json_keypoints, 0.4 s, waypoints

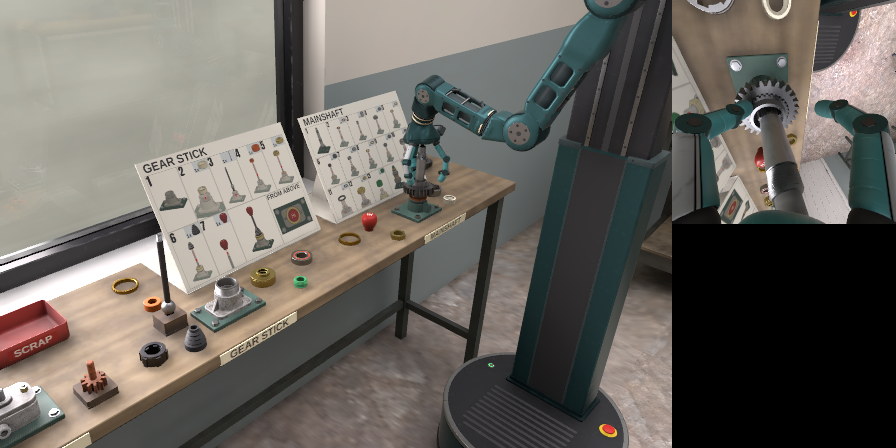R 123 -392 112, 13 24 -96, 48 83 28, 82, tips 0 -50 152, 43 25 152, -42 25 152. Base. Camera 1357 481 739, -64 -62 -46, -70 71 2
{"arm": {"points": [106.9, -421.3, 227.8, 98.2, -434.6, 98.4, 147.6, -350.0, 126.5], "thumb": [0.0, -49.6, 152.3], "index": [42.5, 24.5, 152.4], "middle": [-42.5, 24.5, 152.2]}, "base": [0.0, 0.0, 0.000]}

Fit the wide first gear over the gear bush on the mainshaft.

{"arm": {"points": [116.8, -404.4, 233.8, 110.6, -413.3, 105.9, 154.8, -337.8, 130.9], "thumb": [0.0, -48.1, 152.3], "index": [42.8, 24.8, 152.4], "middle": [-42.5, 24.7, 152.1]}}
